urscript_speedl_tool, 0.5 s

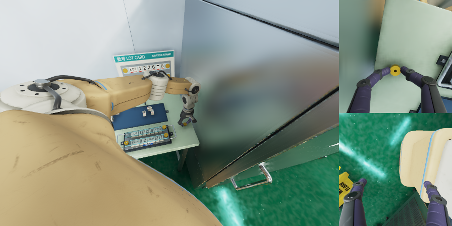R 209 922 -297, 0 100 0, -73 0 68, 126, tips 0 -74 146, 0 74 147. L 105 647 439, 0 100 0, -88 0 -48, 21, tips 0 19 146, 0 -18 146. Base. Head 43 50. Camera 1518, 0 77 64, 100 0 0

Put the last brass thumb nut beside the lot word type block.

speedl(in_tool([0.000, 0.001, 0.000, 0.00, 0.00, 0.00]), a=5) # right
rq_move(0) # right
set_thumb([0.000, 0.000, 0.000]) # right
set_index([0.000, 0.000, 0.000]) # right
speedl(in_tool([-0.021, 0.080, -0.110, 0.00, 0.00, -0.35]), a=5) # left
rq_move(245) # left
set_thumb([0.000, -0.002, -0.002]) # left
set_index([0.000, 0.002, -0.001]) # left
set_base([0.000, 0.000, 0.000])
set_head([0.00, 0.00])
